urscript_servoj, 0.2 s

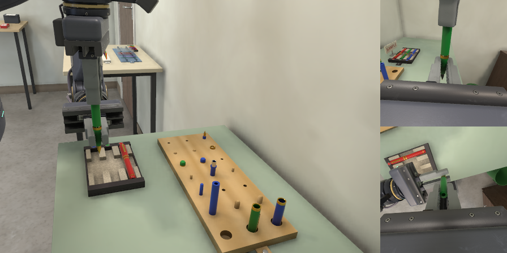R joints -14 13 -4 117 -23 56 36, 370 -194 213, 0 0 -100, -21 -98 0, 13. L joints -15 73 5 106 106 65 -1, 370 -197 136, 0 -100 0, -100 0 0, 10. Torso joints 542. Base. Camera 347 -657 374, 35 83 -43, 93 -36 6
servoj([-0.2378, 0.2214, -0.0688, 2.0494, -0.4027, 0.9704, 0.6245]) # right
rq_move(225) # right
servoj([-0.2608, 1.2693, 0.0878, 1.8572, 1.8567, 1.1350, -0.0120]) # left
rq_move(232) # left
set_torso([0.542])
set_base([0.000, 0.000, 0.0000])

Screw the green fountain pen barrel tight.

servoj([-0.2983, 0.2227, -0.1363, 2.0488, -0.3850, 0.9661, 1.1286]) # right
rq_move(233) # right
servoj([-0.2599, 1.2696, 0.0873, 1.8576, 1.8563, 1.1358, -0.0127]) # left
rq_move(255) # left
